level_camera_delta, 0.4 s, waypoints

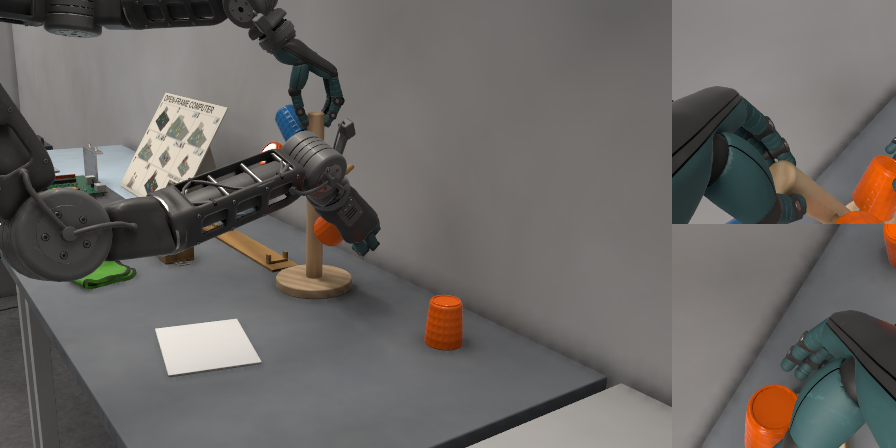R 23 303 1131, -18 30 94, 74 67 -8, 81, tips 15 -1 125, 21 95 126, 4 95 125, -13 96 121. L -33 155 1218, 1 100 0, -96 1 -28, 22, tips 16 -29 124, 21 -67 125, 4 -65 124, -12 -62 122. Base. Camera 1262, 1 27 96, 100 -2 0

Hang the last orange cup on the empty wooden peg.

R526464439496500497501i500500500m500500500r500500500 L500499500500500500485t501484495i499513497m500505498r500500500 B500500500
